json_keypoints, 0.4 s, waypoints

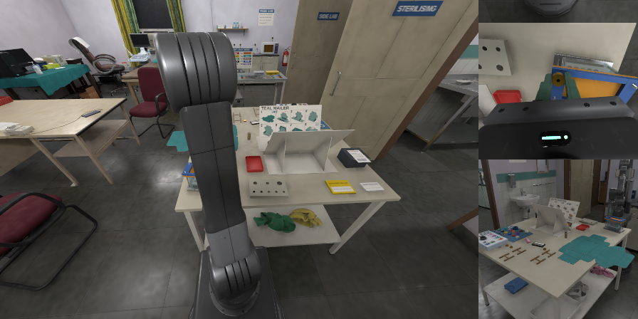R 458 56 149, 0 0 -100, -8 100 0, 23. Base. Head -4 40. Camera -84 -5 674, 76 -5 -64, -7 -100 0
{"arm": {"points": [458.0, 56.6, 268.9, 460.1, 34.9, 148.9, 456.8, 77.9, 148.8]}, "base": [0.0, 0.0, 0.000], "head": [-0.070, 0.700]}

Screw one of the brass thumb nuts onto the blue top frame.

{"arm": {"points": [457.6, 57.2, 266.0, 452.3, 48.6, 146.0, 464.4, 64.7, 146.0]}, "base": [0.1, 0.1, 0.000], "head": [-0.068, 0.699]}
